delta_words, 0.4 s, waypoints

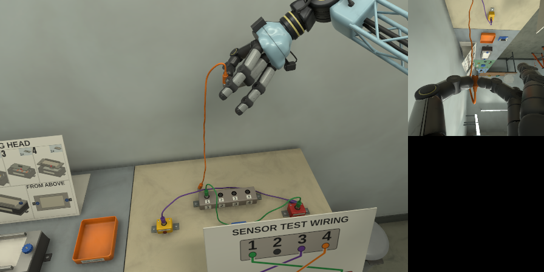R 43 373 590, -77 63 -12, 12 -4 -99, 6, tips 0 -17 159, 30 94 177, 0 12 161, -30 95 176. Base. Camera 1719, -3 69 72, 100 4 0

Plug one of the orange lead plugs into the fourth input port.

R right 25 down 90 away 11 close 6t500510494i500500500m500484490r500499500
